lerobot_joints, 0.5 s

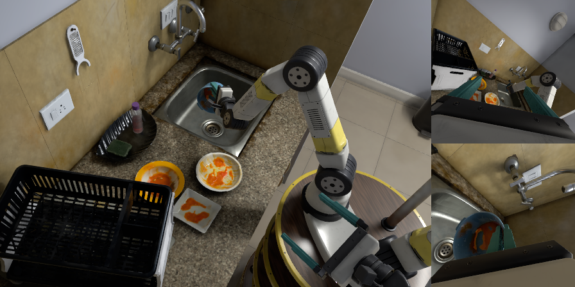R joints 41 22 -6 129 49 -62 80, 350 -690 1037, 1 -96 -28, -16 -27 95, 6. L joints 6 -21 -13 121 64 83 104, 394 74 1367, 33 -91 -24, -82 -40 41, 110. Camera 750 333 2072, -25 -56 -79, -95 28 10
{"right_j1.pos": 41.5, "right_j2.pos": 22.5, "right_j3.pos": -5.6, "right_j4.pos": 129.4, "right_j5.pos": 49.1, "right_j6.pos": -61.7, "right_j7.pos": 79.8, "right_grip.pos": 6, "left_j1.pos": 5.8, "left_j2.pos": -21.3, "left_j3.pos": -13.0, "left_j4.pos": 121.0, "left_j5.pos": 63.8, "left_j6.pos": 82.6, "left_j7.pos": 103.7, "left_grip.pos": 100}

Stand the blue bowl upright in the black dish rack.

{"right_j1.pos": 34.8, "right_j2.pos": 12.1, "right_j3.pos": 0.6, "right_j4.pos": 123.2, "right_j5.pos": 79.2, "right_j6.pos": -47.4, "right_j7.pos": 64.4, "right_grip.pos": 0, "left_j1.pos": 5.8, "left_j2.pos": -21.3, "left_j3.pos": -13.0, "left_j4.pos": 121.0, "left_j5.pos": 63.8, "left_j6.pos": 82.6, "left_j7.pos": 103.7, "left_grip.pos": 100}
